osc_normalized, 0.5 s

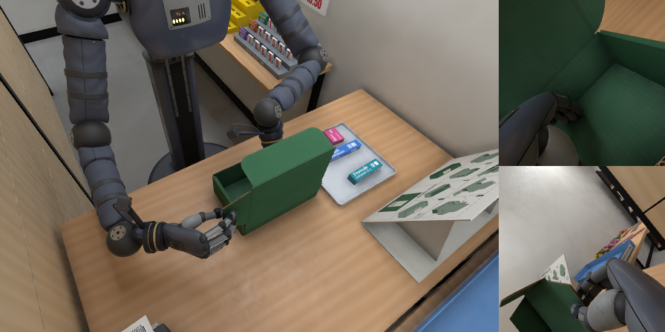R 588 -162 168, -8 99 -6, 96 9 28, 1, tips 16 39 124, 21 57 125, 4 52 125, -12 50 121, -28 52 109. L 507 24 17, 1 0 -100, -97 23 -1, 82, tips 15 2 124, 21 -96 125, 4 -94 125, -13 -96 122, -27 -97 106. Base. Camera 856 -309 734, -50 36 -79, 54 84 4

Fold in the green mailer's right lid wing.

[-0.139, 0.081, 0.018, 0.003, 0.034, -0.530, 1.00, 0.006, 0.054, -0.018, -0.001, -0.039, -0.013, 0.000, -0.023, -0.010, 0.000, 0.000, 0.000, 0.000, 0.000, 0.000, 0.000, 0.000, 0.000, 0.000, 0.000, 0.000, -0.78, 0.007, -0.006, 0.005, 0.000, 0.000, 0.000, 0.000, -0.015, 0.004, 0.000, 0.000, 0.000, 0.000, 0.000, 0.000, 0.000, 0.000, 0.000]
